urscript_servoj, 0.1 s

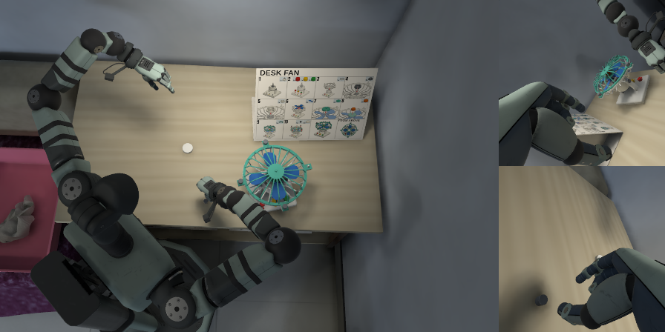R joints 113 19 53 119 17 0 -80, 364 43 90, -1 1 -100, 6 100 1, 20, tips 13 17 104, 13 62 105, 5 37 63, -8 34 56. L joints 111 77 96 86 72 -50 -128, 460 333 313, 16 -36 -92, -33 86 -40, 35, tips 13 -7 105, 13 -72 105, 5 -37 63, -8 -34 55. Torso joints 703. Base. Camera 80 -349 1580, 29 23 -93, 72 -70 5
servoj([1.9639, 0.3291, 0.9208, 2.0779, 0.3002, 0.0086, -1.3960]) # right
rq_move(193) # right
set_thumb([0.013, 0.017, 0.104]) # right
set_index([0.013, 0.062, 0.105]) # right
set_middle([0.005, 0.037, 0.063]) # right
set_ring([-0.008, 0.034, 0.056]) # right
servoj([1.9303, 1.3398, 1.6755, 1.5011, 1.2617, -0.8776, -2.2348]) # left
rq_move(143) # left
set_thumb([0.013, -0.007, 0.105]) # left
set_index([0.013, -0.072, 0.105]) # left
set_middle([0.005, -0.037, 0.063]) # left
set_ring([-0.008, -0.034, 0.055]) # left
set_torso([0.703])
set_base([0.000, 0.000, 0.0000])

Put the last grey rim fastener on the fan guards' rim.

servoj([1.9102, 0.2910, 0.9215, 2.0405, 0.3032, 0.0272, -1.4192]) # right
set_ring([-0.009, 0.034, 0.056]) # right
servoj([1.9367, 1.3350, 1.6744, 1.4977, 1.2733, -0.8742, -2.2376]) # left
set_index([0.013, -0.073, 0.106]) # left
set_ring([-0.008, -0.034, 0.054]) # left
set_torso([0.702])
set_base([0.000, 0.000, 0.0002])
